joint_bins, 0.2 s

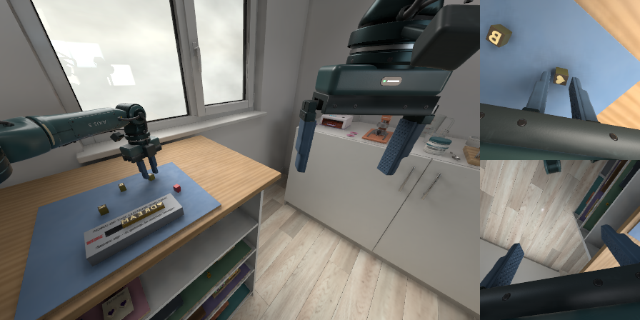R joints 147 36 -105 105 -41 98 -114, 327 -132 243, 0 0 -100, 0 100 0, 110. L joints 109 40 -114 57 -71 88 84, 586 356 40, 0 0 -100, 94 -35 1, 28. Torso joints 292. Base. Camera 120 5 357, 88 5 -48, 6 -100 0

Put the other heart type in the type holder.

128 128 128 128 128 128 128 255 126 128 128 129 128 126 128 65 128 128 128 128
